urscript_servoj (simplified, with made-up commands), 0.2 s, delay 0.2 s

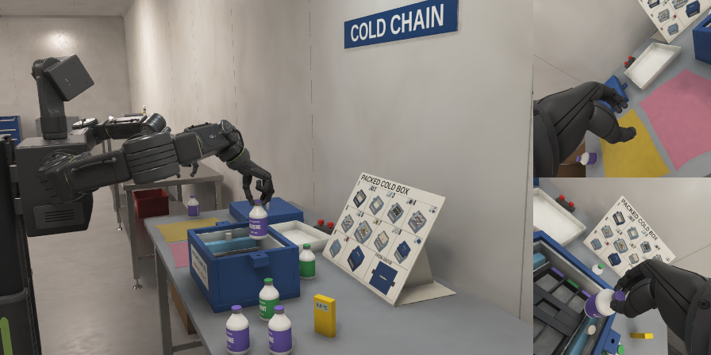R joints 113 58 -104 113 72 -69 59, 539 -225 259, -1 0 -100, 100 1 -1, 14, tips 13 24 104, 19 50 105, 5 51 106, -8 36 47, -18 35 43. L joints 138 79 -126 131 75 -70 53, 446 294 258, 0 0 -100, -100 0 0, 34, tips 12 -16 104, 20 -62 105, 5 -63 105, -8 -34 55, -18 -33 50. Torso joints 724. Base. Camera 129 -1454 563, 33 93 -18, 94 -34 -4
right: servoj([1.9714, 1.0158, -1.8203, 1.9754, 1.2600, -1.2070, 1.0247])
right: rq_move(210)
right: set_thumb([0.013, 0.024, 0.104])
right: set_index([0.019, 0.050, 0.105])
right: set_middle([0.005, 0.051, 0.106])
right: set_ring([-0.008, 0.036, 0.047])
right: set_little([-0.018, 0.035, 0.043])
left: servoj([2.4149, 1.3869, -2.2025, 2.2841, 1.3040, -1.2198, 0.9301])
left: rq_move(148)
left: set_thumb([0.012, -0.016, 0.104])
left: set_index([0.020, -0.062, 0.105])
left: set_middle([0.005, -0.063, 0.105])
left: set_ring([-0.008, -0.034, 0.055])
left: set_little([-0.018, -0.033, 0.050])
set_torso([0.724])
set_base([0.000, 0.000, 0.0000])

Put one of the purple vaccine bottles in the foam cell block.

right: servoj([1.9397, 0.9297, -1.8132, 1.9162, 1.2385, -1.1928, 1.0633])
right: rq_move(255)
right: set_thumb([0.014, 0.040, 0.099])
right: set_index([0.018, 0.043, 0.103])
right: set_middle([0.005, 0.042, 0.101])
right: set_ring([-0.009, 0.035, 0.047])
right: set_little([-0.018, 0.034, 0.044])
left: servoj([2.4154, 1.3886, -2.2023, 2.2850, 1.3046, -1.2199, 0.9294])
left: set_thumb([0.013, -0.016, 0.104])
set_base([0.000, 0.000, -0.0002])
